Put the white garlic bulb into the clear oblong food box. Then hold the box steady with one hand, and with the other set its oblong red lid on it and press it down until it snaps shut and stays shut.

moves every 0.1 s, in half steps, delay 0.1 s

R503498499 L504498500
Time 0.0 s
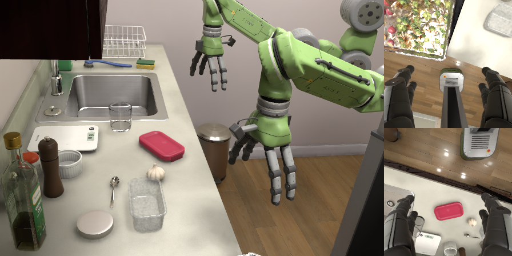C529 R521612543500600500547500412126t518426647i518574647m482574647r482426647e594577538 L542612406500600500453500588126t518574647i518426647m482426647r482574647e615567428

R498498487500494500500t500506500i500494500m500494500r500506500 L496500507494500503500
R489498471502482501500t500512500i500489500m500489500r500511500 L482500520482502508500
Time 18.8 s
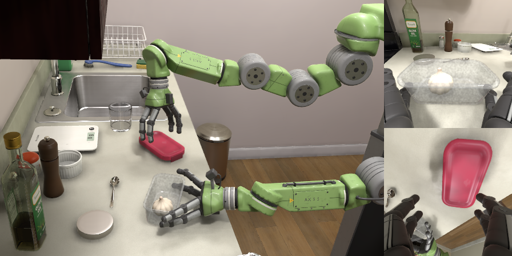C529 R485651518511597477570509570110t519437647i518563647m482564647r482437647e556597534 L495662445403518514515500599126t518601627i518397628m482420644r482582643e633636443

R499506552504512493500
R502502526
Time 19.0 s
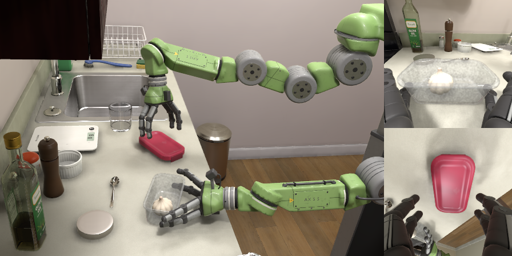C529 R485652524512597478574506567110t519437647i518563647m482564647r482437647e555596536 L495662445403518514514500599126t518601627i518397628m482420644r482582643e633637443

hold
hold
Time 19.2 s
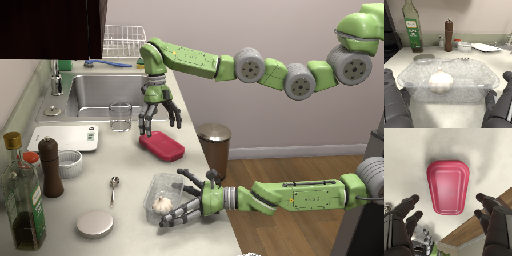C529 R485652525513597478574505567110t519437647i518563647m482564647r482437647e554595537 L495662445403518514515500599126t518601627i518397628m482420644r482582643e633637443

hold
hold
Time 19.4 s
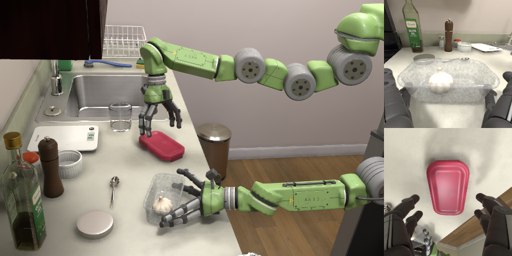C529 R485652525513597478574505567110t519437647i518563647m482564647r482437647e554596537 L495662445403517514515500599126t518601627i518397628m482420644r482582643e633637443

R507516495500502500500e499522497
R510536490
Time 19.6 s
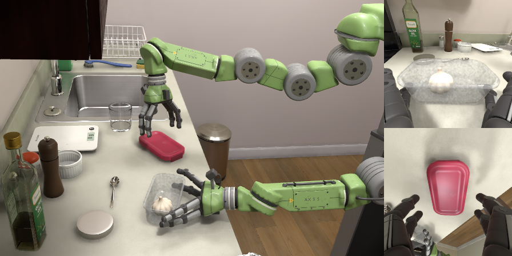C529 R485653525512597478575506566110t519437647i518563647m482564647r482437647e555597537 L495662445403517514514500599126t518601627i518397628m482420644r482582643e633637443

R512552486
R510550485
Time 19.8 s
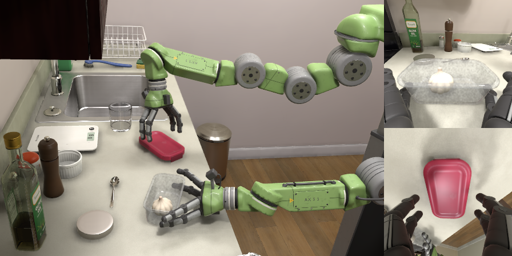C529 R485657524513597478575505566110t519437647i518563647m482564647r482437647e555600536 L495662445403517514514500599126t518601627i518397628m482420644r482582643e633637443

R509540487
R508524490
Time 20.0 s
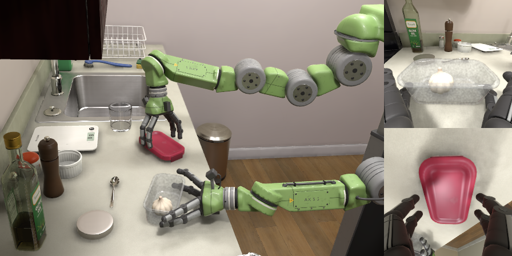C529 R486663522513597478575505566110t519437647i518563647m482564647r482437647e556606535 L495662445403518514515500599126t518601627i518397628m482420644r482582643e633637443

R505510496
hold
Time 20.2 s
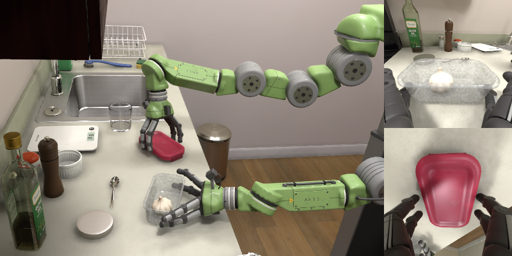C529 R486665522513597478575505566110t519437647i518563647m482564647r482437647e556607535 L495662445403518514515500599126t518601627i518397628m482420644r482582643e633637443

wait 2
R504500500t499507500i500495500m500495500r500504500
R504502500t499513500i500490500m500490500r500510500
